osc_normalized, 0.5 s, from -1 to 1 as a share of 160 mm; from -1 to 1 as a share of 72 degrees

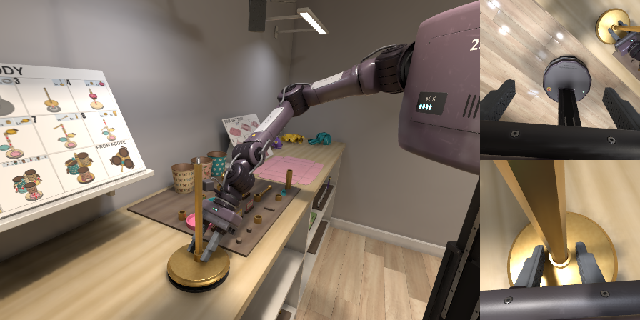R 581 -116 50, 49 46 -74, 68 -73 0, 38. L 499 117 521, 0 0 -100, 0 -100 0, 110. Base. Camera 557 398 443, -12 -95 -29, -99 12 4

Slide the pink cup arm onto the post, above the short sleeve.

[-0.130, -0.213, 0.116, -0.009, 0.000, -0.028, 0.31, 0.000, 0.000, 0.000, 0.000, 0.000, 0.000, -1.00, 0.000, 0.000, 0.000]
